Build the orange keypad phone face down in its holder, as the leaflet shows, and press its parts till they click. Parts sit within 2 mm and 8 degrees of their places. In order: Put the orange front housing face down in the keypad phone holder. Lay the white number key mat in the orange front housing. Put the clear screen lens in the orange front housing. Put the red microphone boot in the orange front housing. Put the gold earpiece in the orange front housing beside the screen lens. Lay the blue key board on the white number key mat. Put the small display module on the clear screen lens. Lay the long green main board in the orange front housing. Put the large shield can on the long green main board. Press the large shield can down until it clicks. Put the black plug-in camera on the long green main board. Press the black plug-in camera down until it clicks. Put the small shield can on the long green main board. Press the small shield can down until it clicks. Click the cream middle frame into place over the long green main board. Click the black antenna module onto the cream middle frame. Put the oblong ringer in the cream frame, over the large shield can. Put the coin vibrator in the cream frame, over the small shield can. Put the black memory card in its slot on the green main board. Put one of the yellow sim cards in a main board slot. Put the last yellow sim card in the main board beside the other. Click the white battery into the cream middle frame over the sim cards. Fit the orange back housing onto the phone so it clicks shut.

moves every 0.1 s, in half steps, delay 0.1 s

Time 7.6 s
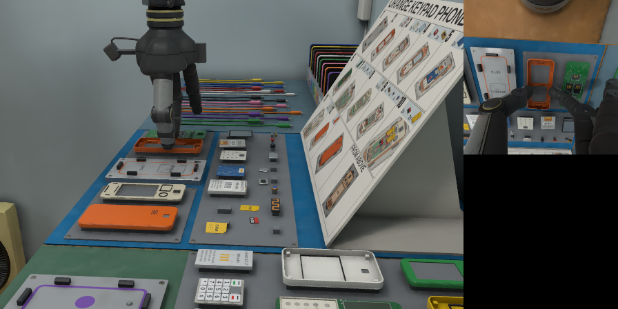C520 R473561446500600500506500600028t500474676i530620661m500525678r470620661e412395427

hold
hold
R500498500
R500494500i500500499r500500499
R499486498
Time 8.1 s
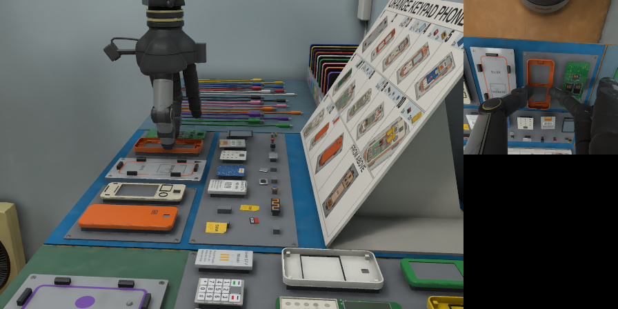C520 R473561446500600500506500600028t500474676i530613667m500525678r470613667e412395427

R498478494
R496478470
R494486441
R494494417
R494498408
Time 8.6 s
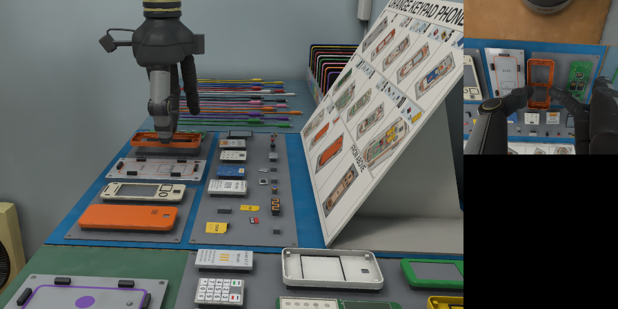C520 R472557438500600500506500600028t500474676i530608670m500525678r470608670e407393420

R493502421
R494506441
R498510469
R501512489
R499510498
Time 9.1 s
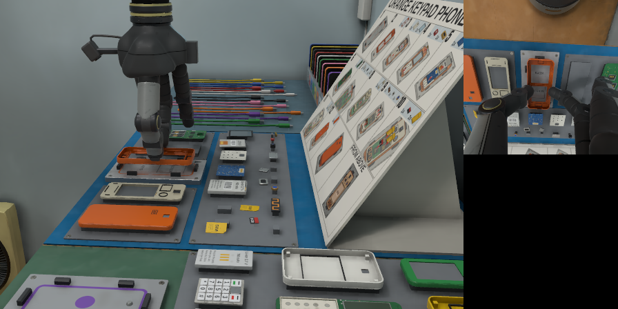C520 R471558423500600500506500600028t500474676i530608670m500525678r470608670e405394412

R500506500
hold
hold
hold
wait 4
R500504500
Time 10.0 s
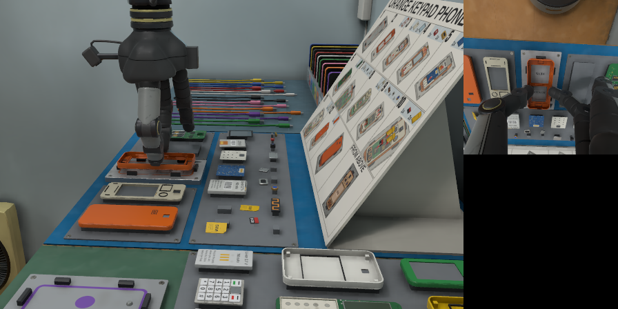C520 R471559423500600500506500600028t500474676i530608670m500525678r470608670e406395412

R500506500
R500506500
R500504500
hold
hold
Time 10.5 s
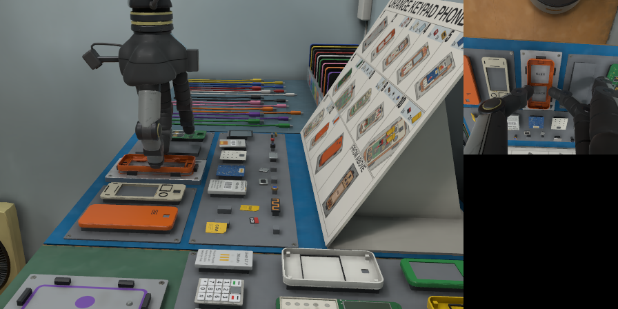C520 R472560423500600500506500600028t500474676i530608670m500525678r470608670e406396412

hold
hold
R501502502
R501504502
R500506500
R500506500
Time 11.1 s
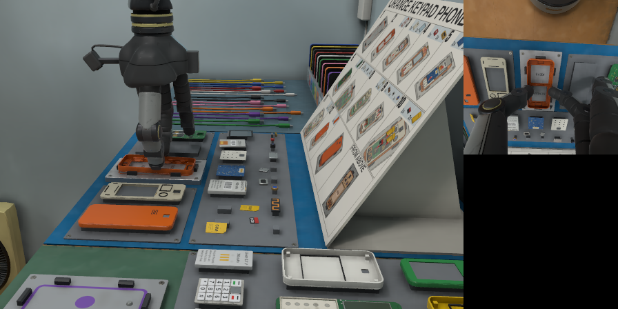C520 R472561423500600500506500600028t500474676i530608670m500525678r470608670e406396412

hold
R500500500
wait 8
R500502500
hold
hold
Rt500503499i500503498r500503498
Rt500501499i500513490m500498499r500513490
Rt500498500i500511492m500501500r500511492
Rt500497500i500509493m500502500r500509493
